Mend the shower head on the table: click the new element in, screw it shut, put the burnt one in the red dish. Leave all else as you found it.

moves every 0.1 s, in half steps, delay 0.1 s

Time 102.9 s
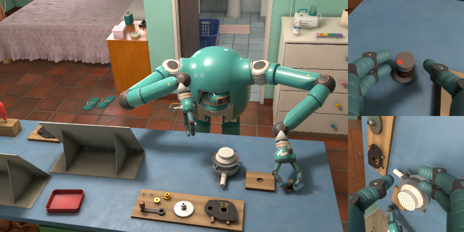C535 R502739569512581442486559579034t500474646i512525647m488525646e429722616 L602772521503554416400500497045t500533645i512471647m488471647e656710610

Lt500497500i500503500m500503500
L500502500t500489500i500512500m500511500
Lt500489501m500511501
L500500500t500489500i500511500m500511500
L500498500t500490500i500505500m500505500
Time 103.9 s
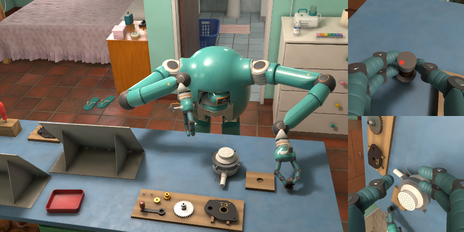C535 R502739569512581442486559579034t500474646i512525647m488525646e429722616 L602770521503554416400500497017t500519645i512485646m488483647e657709610

L513428494506504489500
L526408491512510482500m500524489
L538400486516514476500t500474487
L540404483519516472500
L542404482520518470500
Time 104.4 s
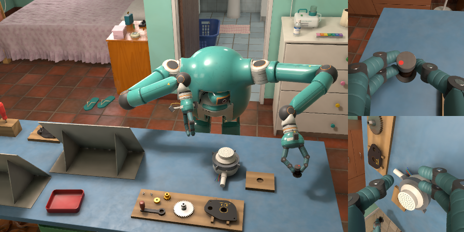C535 R502739569512580442486559579034t500474646i512525647m488525646e429722616 L609748519505561421401514505017t500518645i512485646m488483647e659701616

L540402483520520472500e492462508
L541402484519520472500
L539402485519520472500
L539404485519520474500
L535408485518518477500
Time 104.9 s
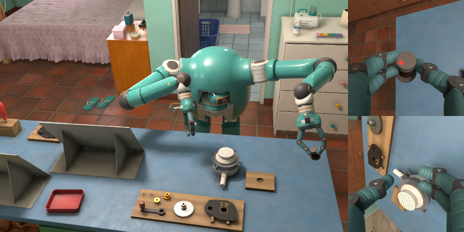C535 R502739569512581442486559579034t500474646i512525647m488525646e429722616 L619725516509572431409534524017t500518645i512485646m488483647e657692617

L522444490511512484500
L507480497
hold
hold
hold
hold
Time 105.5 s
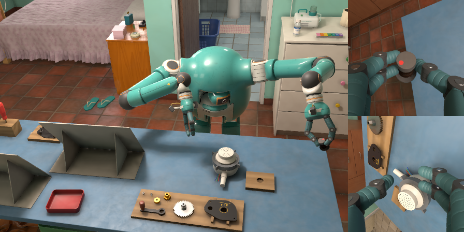C535 R502739569512581442486559579034t500474646i512525647m488525646e429722616 L624713514511576436416541535017t500518645i512485646m488483647e653688614

L500502500
L501502497
hold
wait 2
B500499496
B501496486
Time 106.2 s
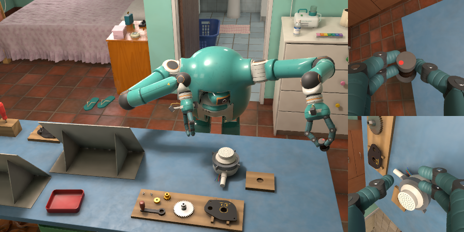C535 R502739569512581442486559579034t500474646i512525647m488525646e429722616 L624713513511576436416541535017t500518645i512485646m488483647e653689614

L498500501 B503492472
B505488458
B506484445
B507481435
B507480429
